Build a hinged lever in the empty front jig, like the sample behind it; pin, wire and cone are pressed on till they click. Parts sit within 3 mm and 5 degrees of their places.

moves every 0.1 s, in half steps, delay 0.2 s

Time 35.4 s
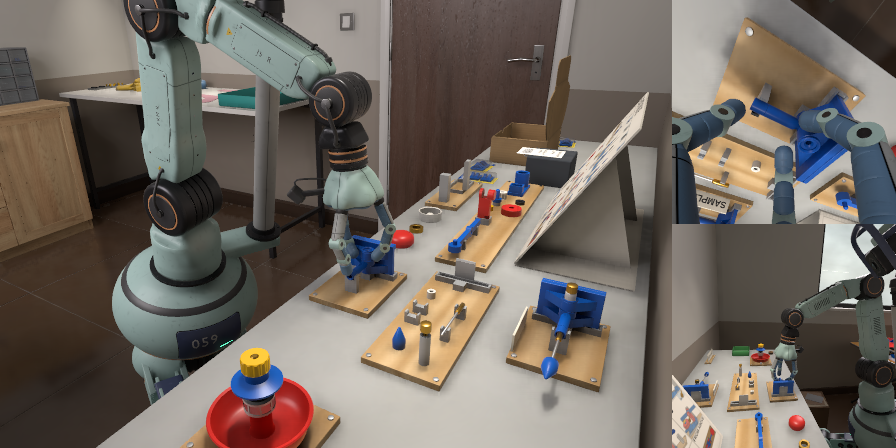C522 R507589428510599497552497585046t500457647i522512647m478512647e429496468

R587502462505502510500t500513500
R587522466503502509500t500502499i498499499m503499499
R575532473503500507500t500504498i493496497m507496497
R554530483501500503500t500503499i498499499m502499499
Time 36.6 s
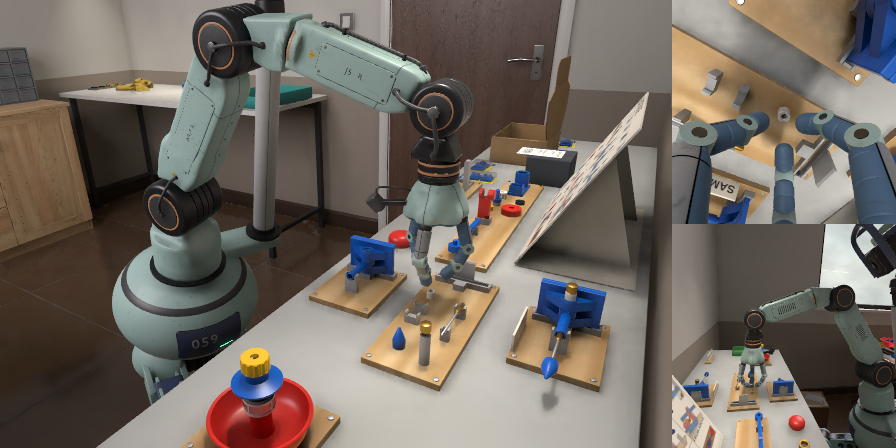C522 R533593418500600501553499585031t500475647i520512646m480512646e457509454

R500538500501500498500t500505498i495497498m505497498
R500532500t500499501i501501501m499501501
R499518502t500503499i496497499m505497499
Rt500499501i503501501m498501501
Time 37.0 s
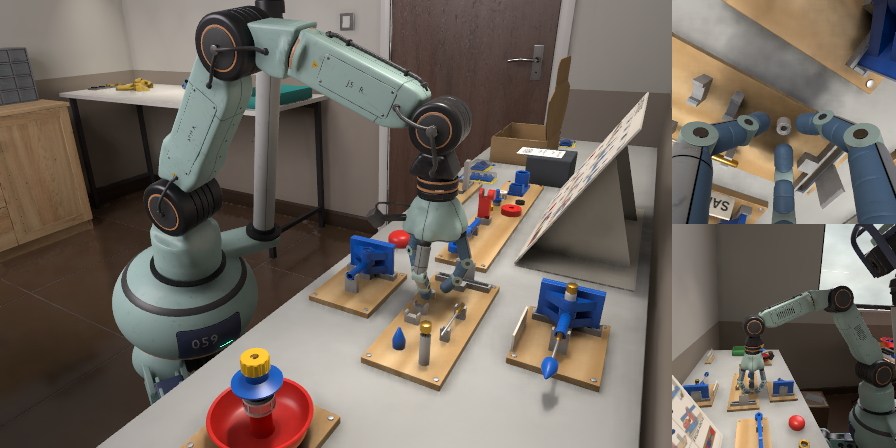C522 R533601418501600501553499585023t500479646i516510645m483510645e459510453

Rm498501501
Ri503502501
Rt500505501i496498501m504498501
Rt500503500i499500500m501499500
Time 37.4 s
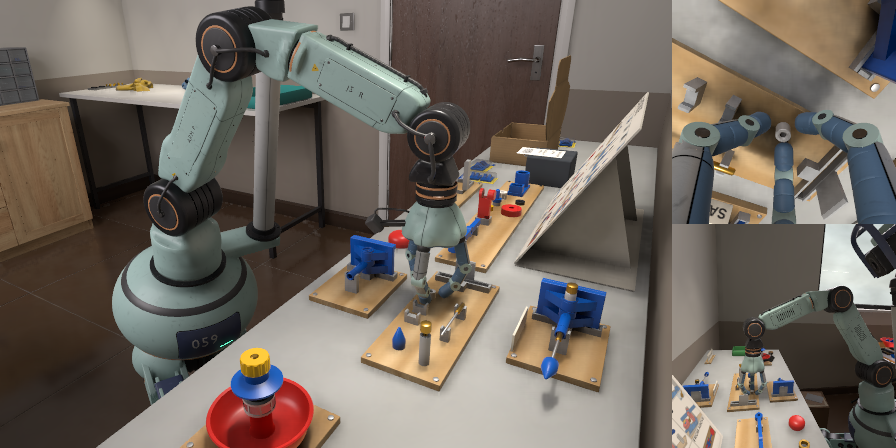C522 R533601418501600501553499585026t500478646i518510646m482510646e459510453

Rt500505498i493496497m507496497
Rt500510496i488493494m512493494
Rt500511495i486492493m515492493
Rt500501501i500500502m500500502
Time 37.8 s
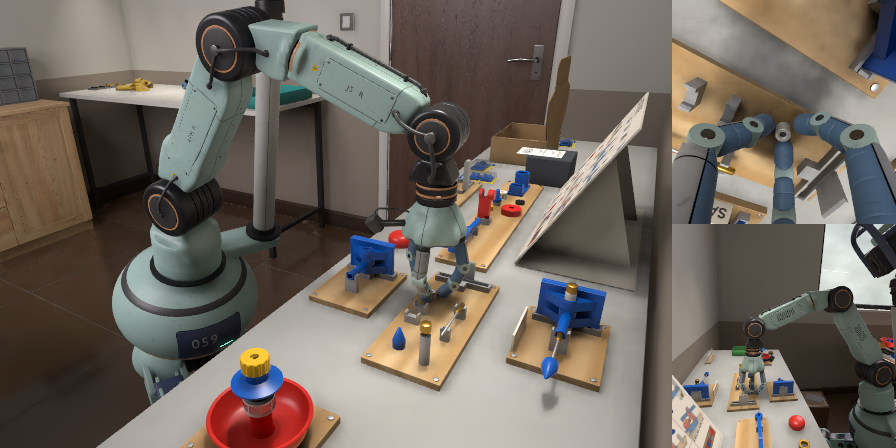C522 R533601418501600501553499585013t500484645i512507644m488507644e459510453

Rt500499501i501501501m499500501
Rt500503498i495498497m504497497
Rt500508495i490494493m510494493
Rt500508496i490495494
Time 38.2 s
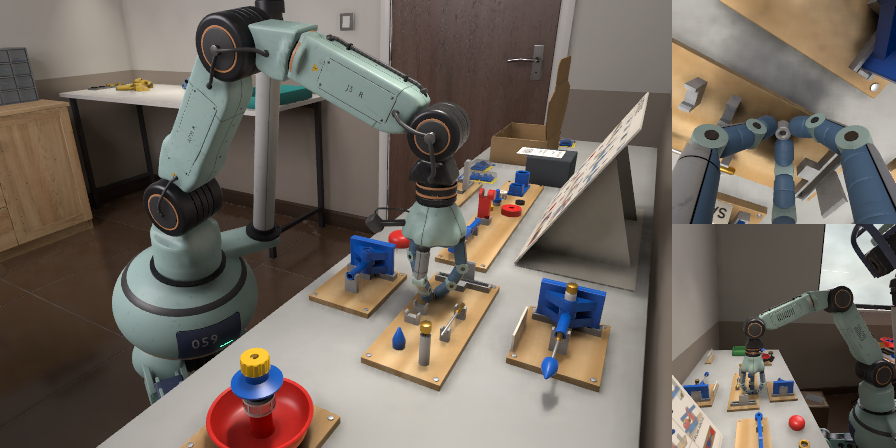C522 R533601418501600501553499585011t500485646i511507645m489506645e459510453

Rt500508497i491495496
Ri491495496
hold
R500496500i490495495
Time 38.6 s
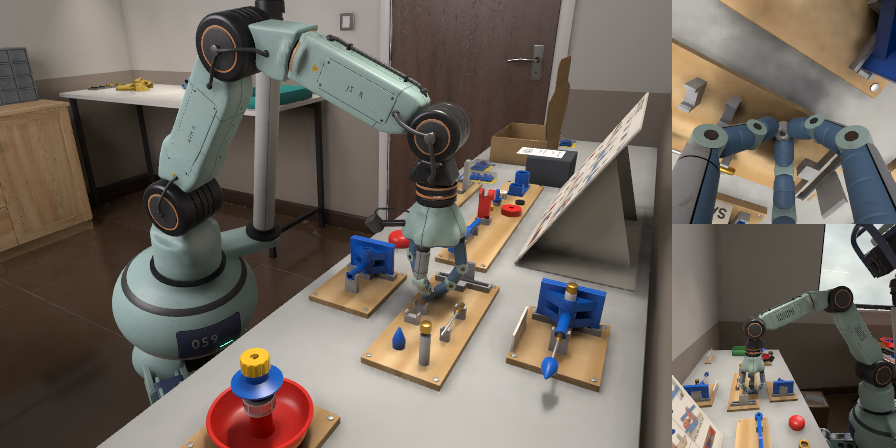C522 R533601418501600501553499585009t500486645i511506644m490506644e459510453

R498478499
R493458503501500498500
R473446511509500494500
R450442522517500489500
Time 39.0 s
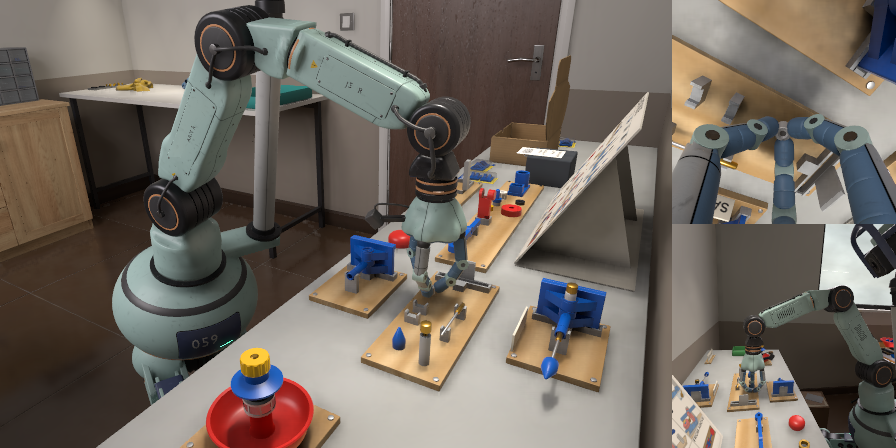C522 R532597418501600502553498585009t500486645i510506645m490506644e457509454

R433446533523500487500
R426458540523498487500
R428476544518498490500
R434490545512500493500
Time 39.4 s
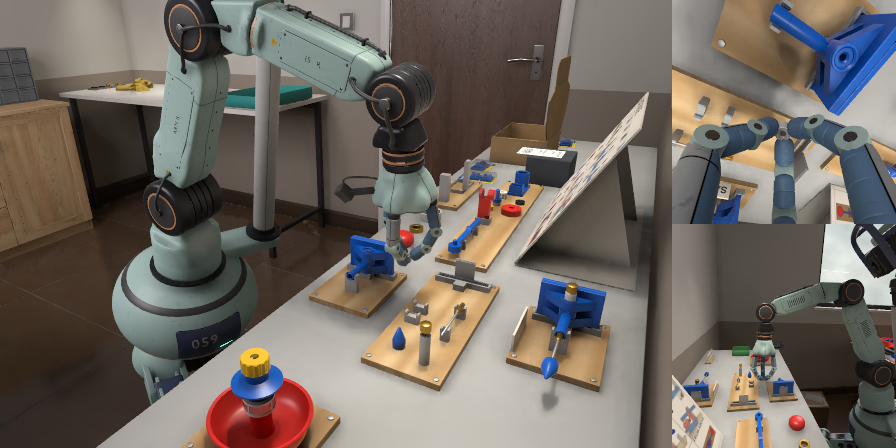C522 R517585426512598517551479583009t500486645i510506645m490506644e442501459

R450498539
R467502529m508494496
R483502515
hold
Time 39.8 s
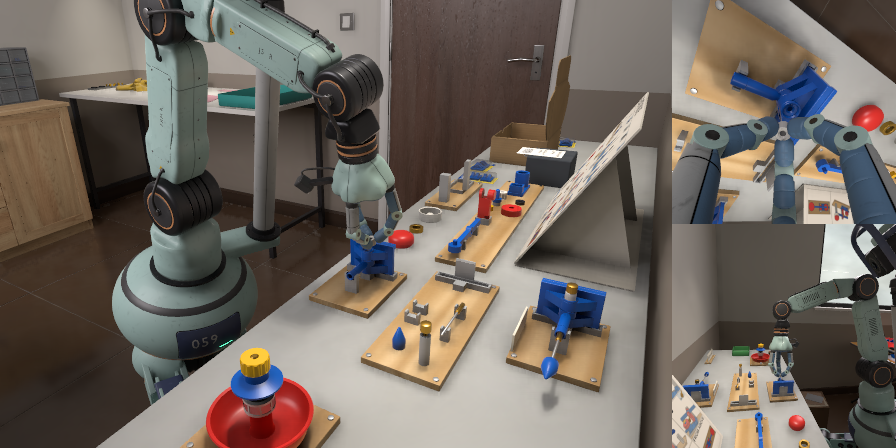C522 R508585433514597521551475582009t500486645i510506645m490506644e431497466

hold
R501502498
hold
hold
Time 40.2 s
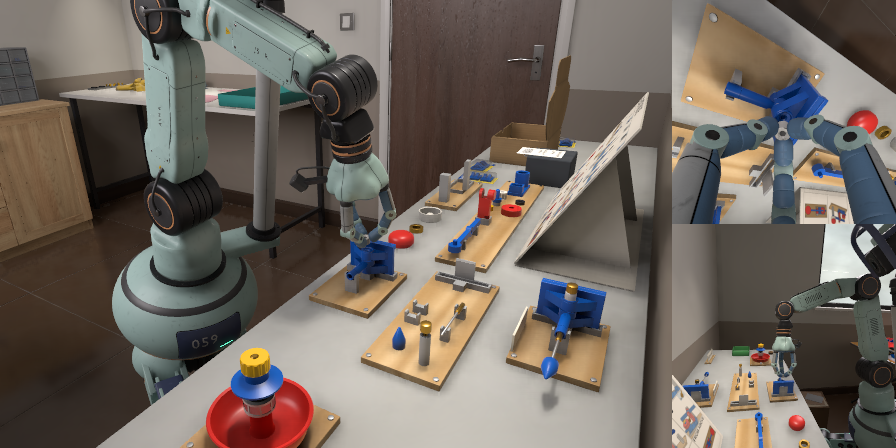C522 R508585434514597521551475582009t500486645i510506644m490505645e431496466

R502502501502500501500
R502506504501500503500
R502510504501500503500
R502510504501500503500
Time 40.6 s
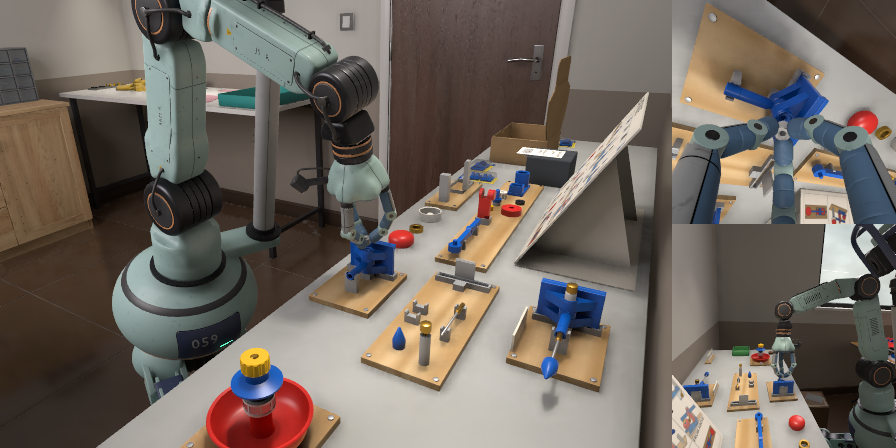C522 R508585434513597521551475582009t500486645i510506644m490505645e431497466

R502510504
R502510501
R500508500
R500506500
